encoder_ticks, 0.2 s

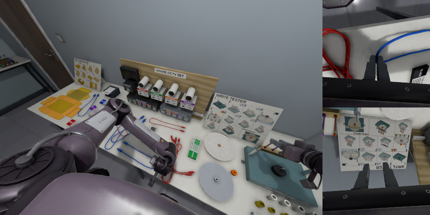R joints 32 92 -50 115 -21 -10 90, 553 -361 315, 76 20 -62, -26 97 0, 26. L joints 65 23 -119 105 -72 -46 167, 314 136 44, 22 23 -95, 17 95 26, 3. Torso joints 872. Base. Head 24 46. Camera 129 30 784, 63 28 -72, 41 -91 0
2413,3096,1480,3360,1814,1932,3075,26,2793,2312,693,3248,1230,1527,3945,3,872,0,0,2048,2320,2572

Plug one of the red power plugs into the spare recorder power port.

2413,3096,1480,3360,1813,1932,3075,26,2789,2311,690,3239,1240,1526,3935,26,872,0,0,2048,2320,2572
